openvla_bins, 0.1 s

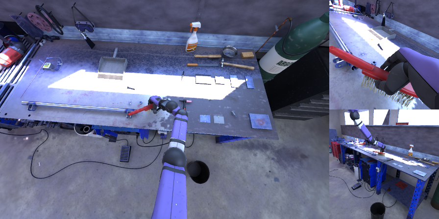R -105 -29 847, -42 40 81, -43 -88 21, 30, tips 16 20 122, 21 66 123, 3 65 122, -12 64 120, -28 92 103. Base. Head 5 69. Camera 1755, 0 -36 -93

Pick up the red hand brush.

118 122 131 128 129 126 42 128 128 128 128 128 128 128 128 128 128 128 128 128 128 128 128 128 128 128 128
